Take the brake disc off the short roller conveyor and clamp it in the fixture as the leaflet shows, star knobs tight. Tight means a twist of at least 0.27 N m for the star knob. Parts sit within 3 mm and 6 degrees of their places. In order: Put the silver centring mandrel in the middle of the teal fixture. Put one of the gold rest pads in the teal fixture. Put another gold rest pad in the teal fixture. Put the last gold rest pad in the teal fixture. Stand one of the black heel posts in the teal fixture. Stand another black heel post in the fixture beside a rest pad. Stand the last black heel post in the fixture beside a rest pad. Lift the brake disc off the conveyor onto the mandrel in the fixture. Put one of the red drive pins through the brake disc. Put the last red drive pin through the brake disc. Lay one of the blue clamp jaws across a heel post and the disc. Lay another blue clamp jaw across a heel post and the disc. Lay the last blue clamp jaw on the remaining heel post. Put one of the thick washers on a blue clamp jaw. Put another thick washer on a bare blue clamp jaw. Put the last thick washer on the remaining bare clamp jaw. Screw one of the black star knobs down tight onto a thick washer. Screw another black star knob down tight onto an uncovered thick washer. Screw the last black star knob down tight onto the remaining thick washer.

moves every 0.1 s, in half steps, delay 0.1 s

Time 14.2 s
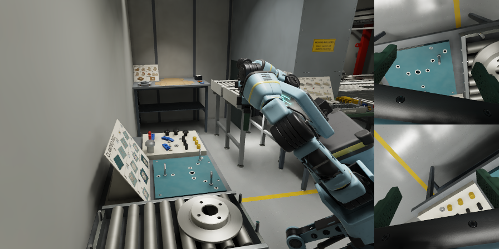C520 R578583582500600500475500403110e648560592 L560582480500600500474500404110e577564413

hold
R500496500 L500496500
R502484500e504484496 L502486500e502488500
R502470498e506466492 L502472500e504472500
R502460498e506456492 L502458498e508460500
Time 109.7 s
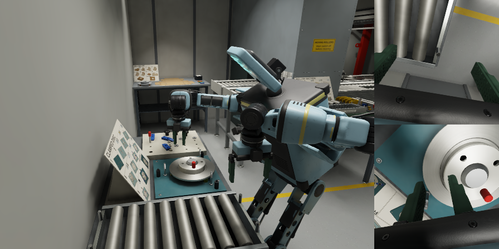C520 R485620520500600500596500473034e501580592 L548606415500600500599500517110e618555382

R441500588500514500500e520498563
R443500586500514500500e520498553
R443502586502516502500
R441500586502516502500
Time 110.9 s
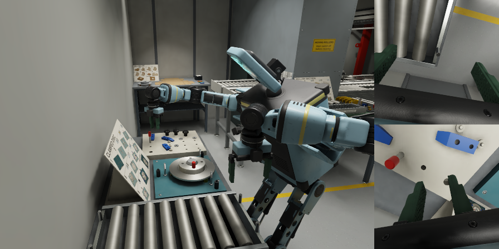C520 R445620581501600499581499441034e511580618 L548606415500600500599500517110e618555382

R451516574502514502500
R462524553502510502500
R477530531500506502500
R490532512
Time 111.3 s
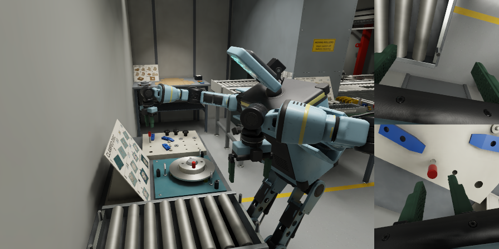C520 R437625594500600499576499435034e510582616 L548606415500600500599500517110e618555382

R498524504
hold
hold
hold
hold
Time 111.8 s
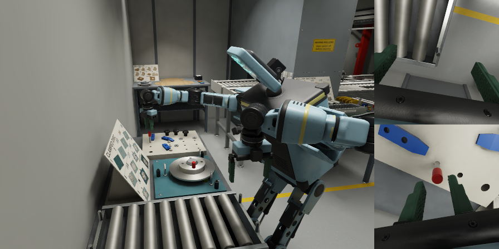C520 R437628594500600499576500435034e510583616 L548606415500600500599500517110e618555382

R500516498502500500500
R500530498
R500534498
R500532500
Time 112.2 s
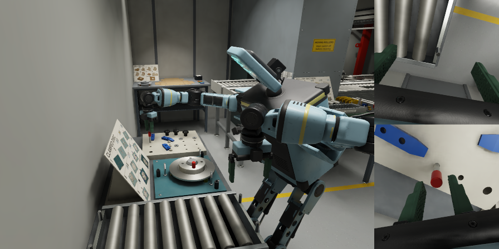C520 R437632594500600500576500435034e510584616 L548606415500600500599500517110e618555382

R500524500
R500516500
R500510500
R500506500
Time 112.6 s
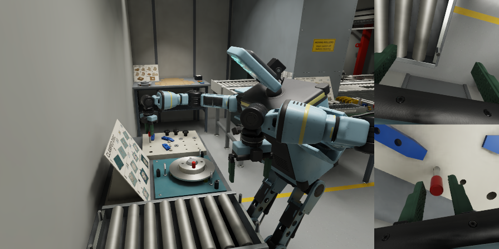C520 R437638594500600500576500435034e510587617 L548606415500600500599500517110e618555382

hold
R500502500
R500500500500500498473
R500500500
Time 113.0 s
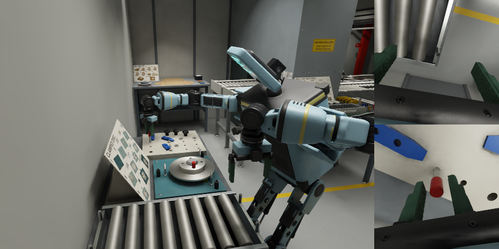C520 R437638594500600500576500435034e510587617 L548606415500600500599500517110e618555382

R500500500500500500500
hold
R500496500
R500482500
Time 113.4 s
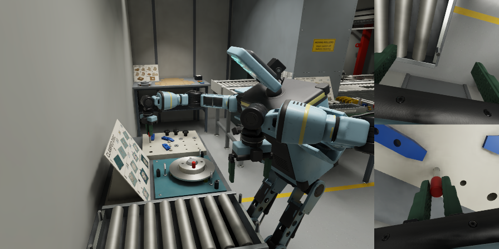C520 R437638594500600500576500435017e510587616 L548606415500600500599500517110e618555382

R500460500
R502438498500498500500
R506422494500494500500e498466496
R519418477500488500500e502462502
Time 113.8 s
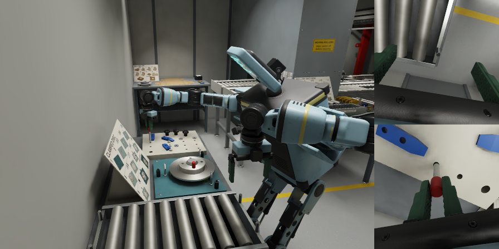C520 R437628593500600500577500436017e510584616 L548606415500600500599500517110e618555382

R534422457500486500500
R548440440500484500500
R557460428500484498500
R563478422500484498500
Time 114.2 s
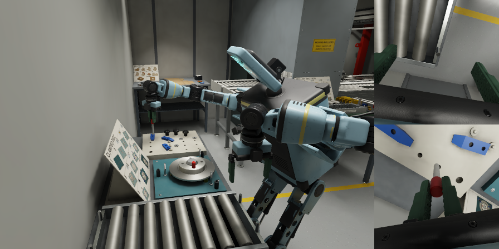C520 R447611581500600501584500446017e511578618 L548606415500600500599500517110e618555382

R567490419500484498500
R567496419500484498500e500494498
R567500417498482498500
R567500417498482500500
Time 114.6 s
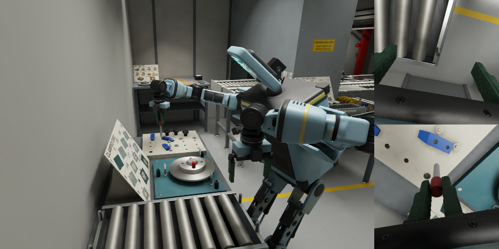C520 R460610565500600501590501456017e512577618 L548606415500600500599500517110e618555382

R567502417500484500500
R567500417500484498500
R567500417498484498500
R567500417498484498500e480492459
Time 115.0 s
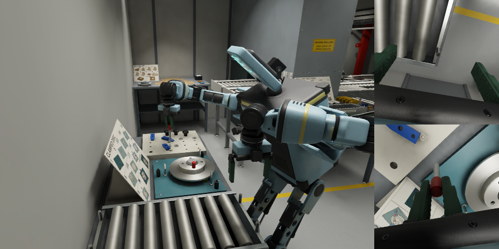C520 R475610547499600501595501468017e509577613 L548606415500600500599500517110e618555382

R565500419500484498500e480488455
R567500417500482500500e478492445
R565502419498482500500e480496443
R559506426498486498500e482498441
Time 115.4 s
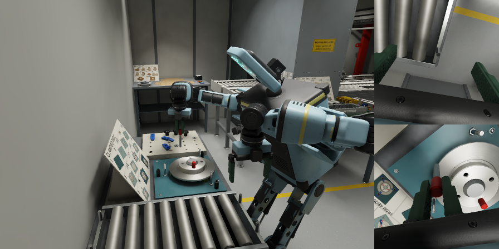C520 R491610526499600501598501482017e503576600 L548606415500600500599500517110e618555382

R552508436500488500500e486494446
R538514455500490500500
R523514471498492500500
R512518488
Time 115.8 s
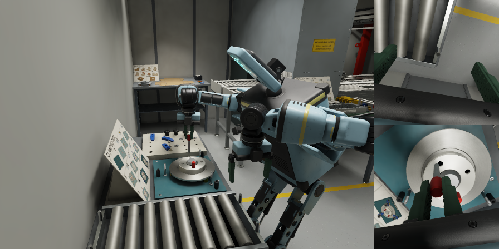C520 R499612516499600501599501489017e501575591 L548606415500600500599500517110e618555382

R504514498
R500506500
hold
hold
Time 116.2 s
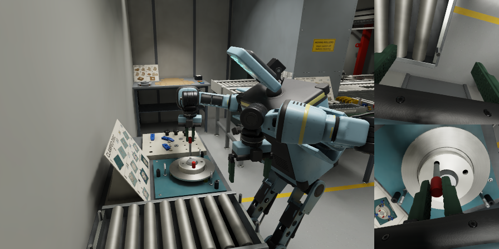C520 R500615515499600500600501490017e501577590 L548606415500600500599500517110e618555382

R500514500
R500530500
R500540500
R500542500
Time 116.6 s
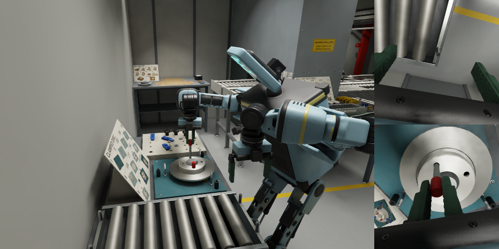C520 R500619515499600500600501490017e501578591 L548606415500600500599500517110e618555382

R500544500
R500544500
R500544500
R500542502
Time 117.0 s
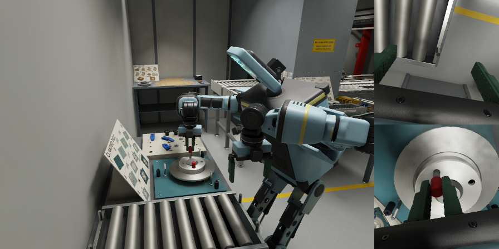C520 R500630515499600500600501490017e501585591 L548606415500600500599500517110e618555382

R500534500
R500524500e500504500
R500516500
R500510500
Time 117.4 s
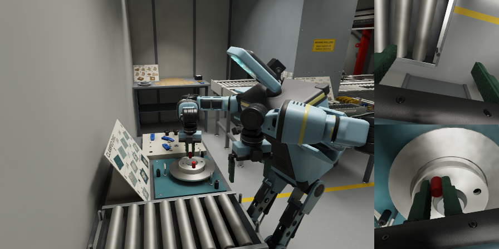C520 R500636515499600500600501490017e501587592 L548606415500600500599500517110e618556382

hold
hold
R500504500500500500513
hold
hold
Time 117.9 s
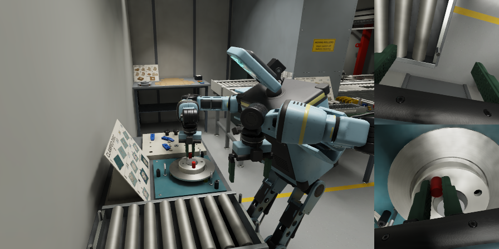C520 R500637515499600500600501490023e501587592 L548606415500600500599500517110e618556382

hold
R500496500
R500480500
R500458500500500500508
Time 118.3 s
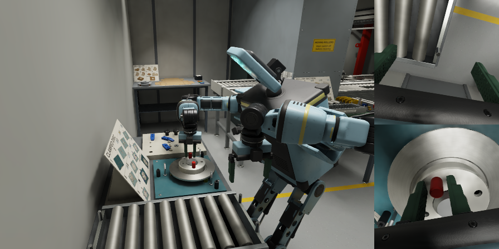C520 R500636515499600500600501490030e501587592 L548606415500600500599500517110e618556382

R496440506
R489432516
R472444543500496500500
R455464570
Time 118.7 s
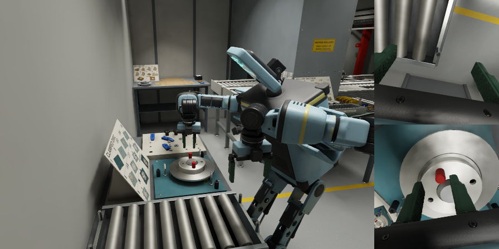C520 R498623518499600500600501491038e501582593 L548606415500600500599500517110e618556382

R447482584502496498500e525490573
R445492588502494500500
R445496586500494500500
R445500586500496500500
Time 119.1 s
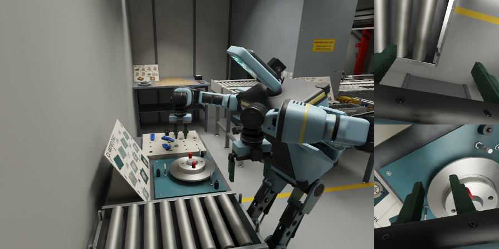C520 R487619537500600500600500495038e506580607 L548606415500600500599500517110e618555382

R445500584500496500500
R447502586502494500500
R447500586502494502500
R445500584500496502500
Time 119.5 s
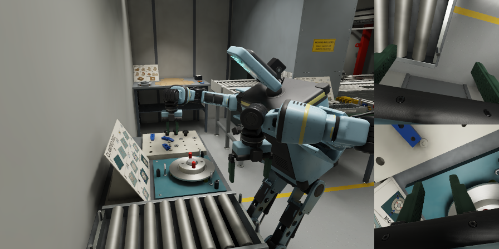C520 R475619556500600500600500499038e512582619 L548606415500600500599500517110e618555382

R445500586500496500500e521496529
R445500586500494500500e519492525
R445500586
R445500586502496502500
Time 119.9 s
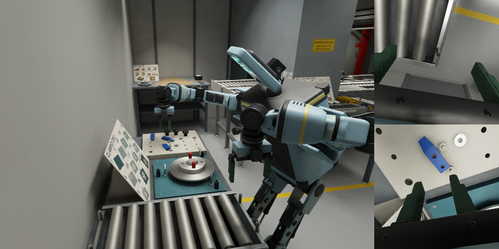C520 R463619575500600500600500503038e517581626 L548606415500600500599500517110e618555382

R445500584502494502500
R447502584500494500500
R447506584500496500500
R445510584502496502500
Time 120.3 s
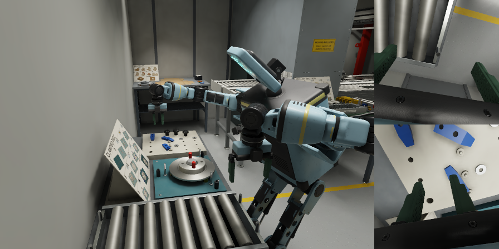C520 R451620594501600500600499507038e518582628 L548606415500600500599500517110e618555382

R447522580502494502500
R451536576502494500500
R460556558500496500500e485510479
R471574539500496502500e489514486
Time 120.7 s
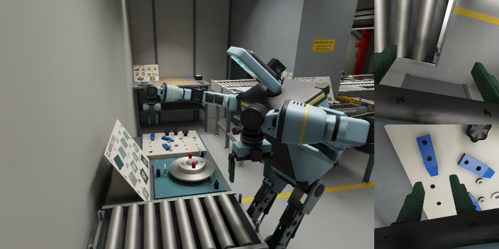C520 R440626612501600500599499510038e515583624 L548606415500600500599500517110e618555382

R485576519
R496566504
R500548498
R500532498
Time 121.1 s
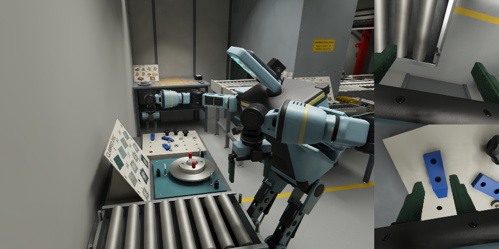C520 R438642615501600500599499512038e514588622 L548606415500600500599500517110e618555382

R500516500
hold
R500500500
hold
R500502500
R500514500
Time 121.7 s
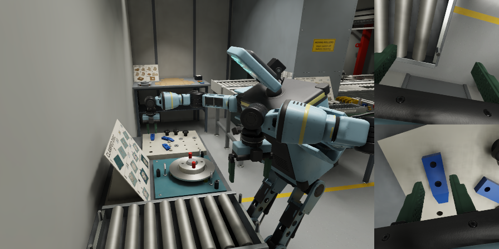C520 R437644615500600500599500512038e514588622 L548606415500600500599500517110e618555382

R500526500
R500528498
R500522498
R500514500
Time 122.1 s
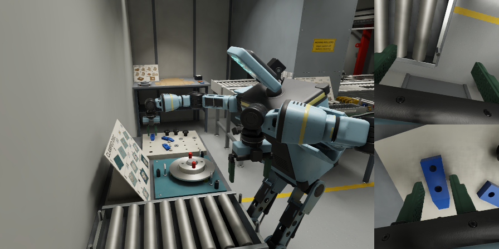C520 R437649615500600500599500512038e514590622 L548606415500600500599500517110e618555382

R500508500
hold
hold
R500500500500500500476
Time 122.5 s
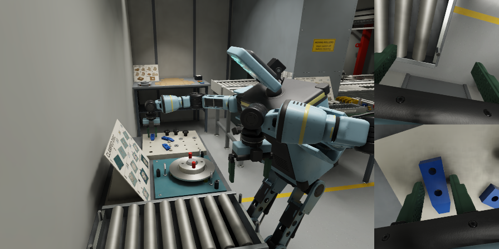C520 R437651615500600500599500512038e514591622 L548606415500600500599500517110e618555382

hold
hold
hold
R500498500
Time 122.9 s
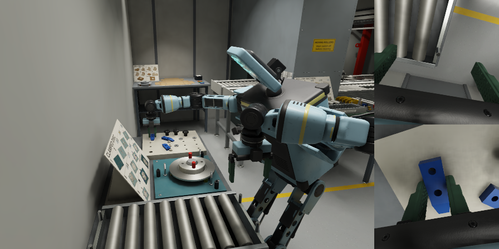C520 R437651615500600500599500512028e514591622 L548606415500600500599500517110e618555382

R500482500
R502462498500502500500
R508442494500506500500
R516428487500508500500
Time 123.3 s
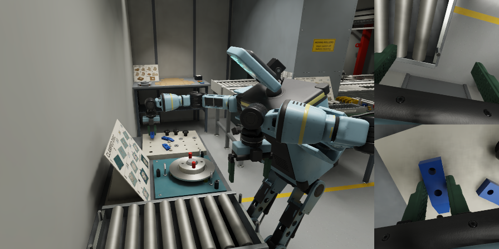C520 R438646615500600500599500511028e514590622 L548606415500600500599500517110e618555382

R529426469500510500500
R546434452500510500500
R560450442500510500500e529482535
R566466435498512498500
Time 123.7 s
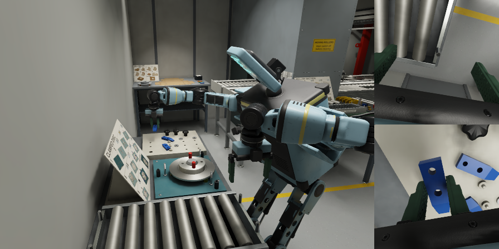C520 R446631607499600501600501503028e518585628 L548606415500600500599500517110e618555382

R569482429498512498500
R571492427500512498500
R573496427500512498500
R571498427498510498500
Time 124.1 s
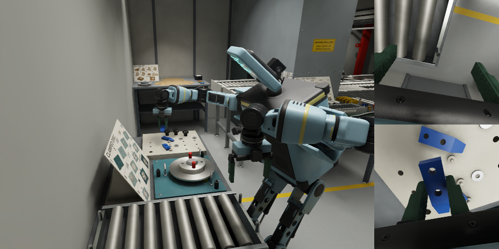C520 R461627592499600501600501494028e524584634 L548606415500600500599500517110e618555382

R571500427498510498500
R573500427500512498500
R573500427500512500500e494494494
R571500425498512500500e490492490
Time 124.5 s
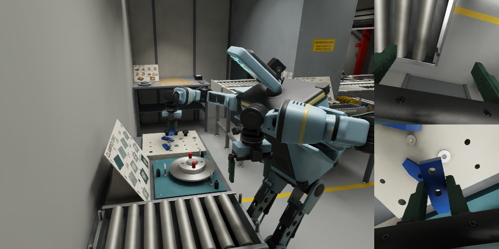C520 R476627576499600501599501486028e525585635 L548606415500600500599500517110e618555382

R571500425498512498500
R571500427500510498500
R573500425500510498500
R571500427498512498500
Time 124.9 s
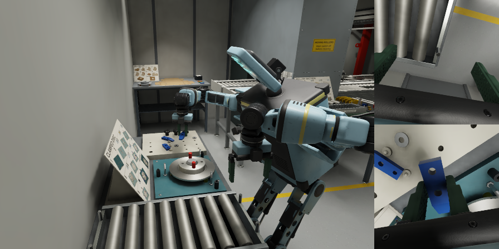C520 R492627560499600501597501477028e521584631 L548606415500600500599500517110e618555382

R571502427498512500500
R571502429500510500500e462494449
R564504436500510498500e464492447
R554508446498508498500
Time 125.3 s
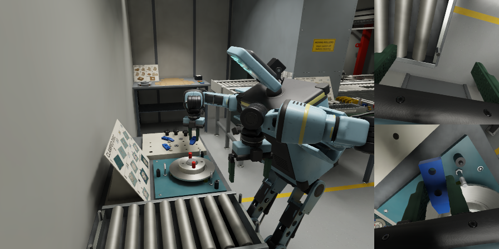C520 R507628544499600501595502469028e514584621 L548606415500600500599500517110e618555382

R537514463498506498500
R521516477500504500500
R510514490
R504510498
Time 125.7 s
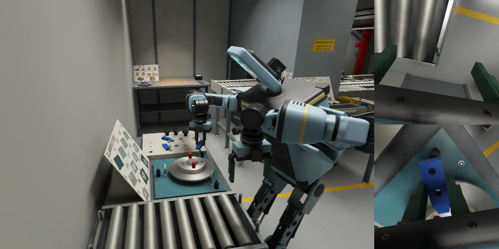C520 R514631537499600501594501465028e509584613 L548606415500600500599500517110e618555382

R500506500
hold
hold
hold
R500512500
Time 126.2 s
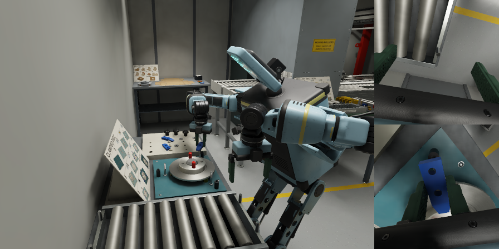C520 R514632537499600500594501465028e508585613 L548606415500600500599500517110e618555382

R500526500
R500536502
R500540500
R500534500498502500500
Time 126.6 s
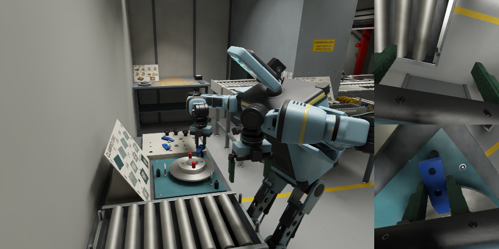C520 R514637537499600501594501465028e509588613 L548606415500600500599500517110e618555382

R500524500
R500516500
R500508500
hold
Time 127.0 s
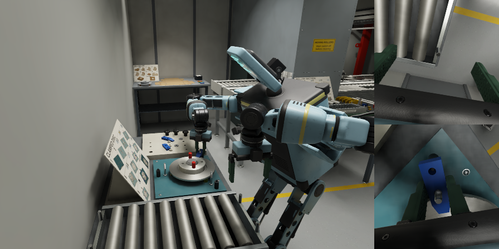C520 R514644537499600500593501464028e509591614 L548606415500600500599500517110e618555382

R500500500
hold
hold
R500502500500500500512
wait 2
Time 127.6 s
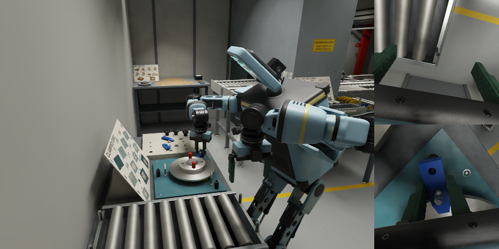C520 R514644537499600500593501464040e509591613 L548606415500600500599500517110e618555382

hold
R500490500
R500472500
R496452502500496500500e498472502
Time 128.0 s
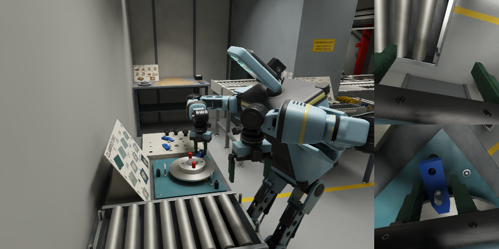C520 R514644537499600500593501464040e509591614 L548606415500600500599500517110e618555382

R488440508500492500497e502466508
R469446521500484500500
R441464538500474500500
R424484551500468500500
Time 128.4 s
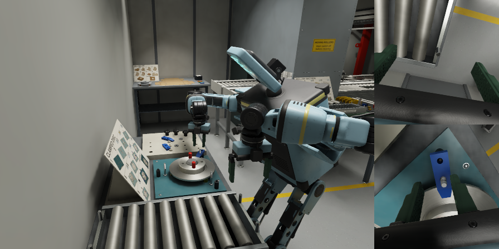C520 R511632539499600500596501471040e510585616 L548606415500600500599500517110e618555382

R418492555500466500500
R418496555502466500500
R418498555502466502500
R418502553500466502500
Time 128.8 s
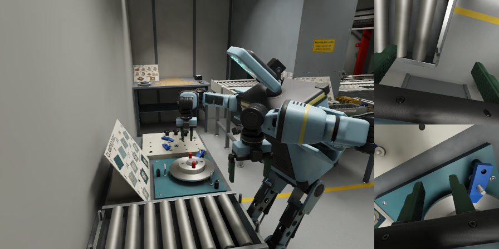C520 R494629551500600500600500496037e515585624 L548606415500600500599500517110e618555382

R420508553500466502500e511498514
R422518553500466502500e506498508
R426530549500466502500
R439540538500468500500
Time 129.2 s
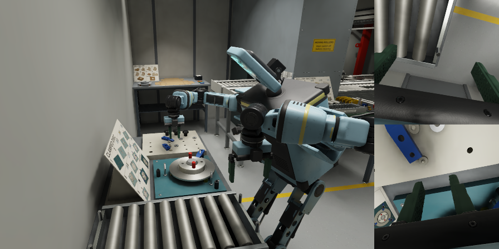C520 R476631563500600500598500521037e518585627 L548606415500600500599500517110e618556382

R459550528502474500500
R479548515500480502500
R492538504500486502500
R498522500500492502500
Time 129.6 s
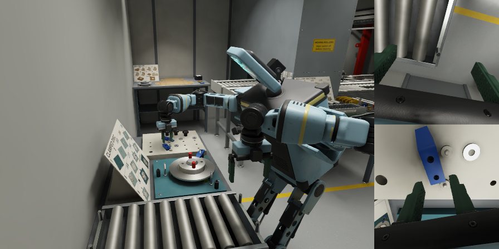C520 R466641570500600500591500541037e518588627 L548606415500600500599500517110e618556382

R500510498
hold
hold
hold
R500514502
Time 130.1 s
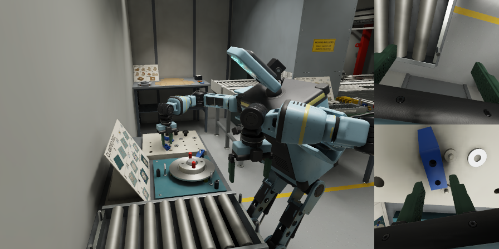C520 R466644570500600500590500544037e518589627 L548606415500600500599500517110e618555382

R500530502
R500530500
R500522500
R500514500
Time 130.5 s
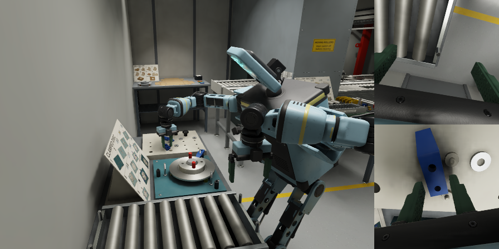C520 R466649570500600500590500544037e518590627 L548606415500600500599500517110e618556382

R500508500
R500504500
hold
hold
